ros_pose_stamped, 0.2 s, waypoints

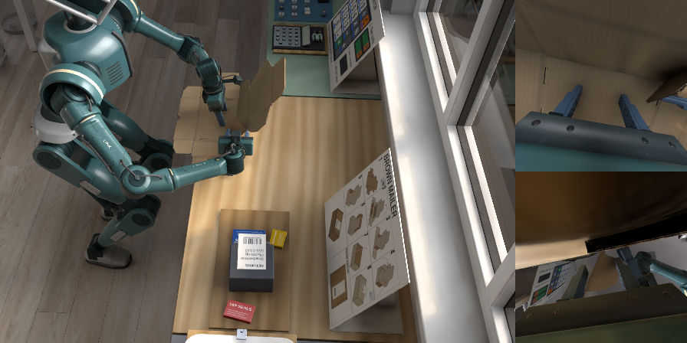R 513 -68 31, -6 94 -34, -100 -7 -1, 50. L 451 26 16, 22 1 -98, 6 -100 0, 67. Base. Camera 696 -1431 1417, -5 65 -75, 99 10 2
right_pose: {position: {x: 0.5129, y: -0.0675, z: 0.0315}, orientation: {x: -0.599, y: 0.556, z: 0.419, w: 0.395}}
right_gripper: {position: 0.0502}
left_pose: {position: {x: 0.4506, y: 0.0264, z: 0.0165}, orientation: {x: -0.993, y: -0.030, z: -0.111, w: 0.003}}
left_gripper: {position: 0.0669}
base: {forward: 0.0000, left: 0.0000, turn_left: 0.000}

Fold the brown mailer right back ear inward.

right_pose: {position: {x: 0.5087, y: -0.0674, z: 0.0295}, orientation: {x: -0.599, y: 0.559, z: 0.420, w: 0.391}}
right_gripper: {position: 0.0102}
left_pose: {position: {x: 0.4539, y: 0.0282, z: 0.0039}, orientation: {x: -0.993, y: -0.032, z: -0.114, w: 0.007}}
left_gripper: {position: 0.0670}
base: {forward: 0.0000, left: -0.0002, turn_left: 0.000}
